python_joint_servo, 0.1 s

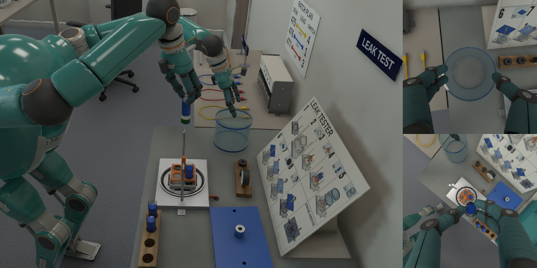R joints 133 48 -60 71 -79 100 -92, 589 -43 347, 17 24 -95, 86 -51 2, 16, tips 0 -17 145, 12 16 146, -12 17 147. L joints 122 69 -85 83 -96 72 -39, 688 258 165, 41 4 -91, 11 -99 1, 81, tips 0 50 146, 12 -48 146, -12 -49 146. Torso joints 358. Base. Camera 797 -786 775, -17 80 -58, 97 25 6
right.servo_j([2.326, 0.837, -1.054, 1.231, -1.379, 1.742, -1.605])
right.gripper.move(0.016)
right.move_thumb(0.000, -0.017, 0.145)
right.move_index(0.012, 0.016, 0.146)
right.move_middle(-0.012, 0.017, 0.147)
left.servo_j([2.121, 1.197, -1.477, 1.454, -1.669, 1.259, -0.685])
left.gripper.move(0.081)
left.move_thumb(0.000, 0.050, 0.146)
left.move_index(0.012, -0.048, 0.146)
left.move_middle(-0.012, -0.049, 0.146)
torso.move(0.358)
base.move(0.000, 0.000, 0.000)

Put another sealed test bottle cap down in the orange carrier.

right.servo_j([2.242, 0.789, -1.077, 1.255, -1.374, 1.653, -1.792])
right.gripper.move(0.001)
right.move_thumb(0.000, -0.009, 0.143)
right.move_index(0.012, 0.010, 0.145)
right.move_middle(-0.012, 0.010, 0.145)
left.servo_j([2.121, 1.197, -1.477, 1.455, -1.669, 1.258, -0.685])
left.move_index(0.012, -0.049, 0.146)
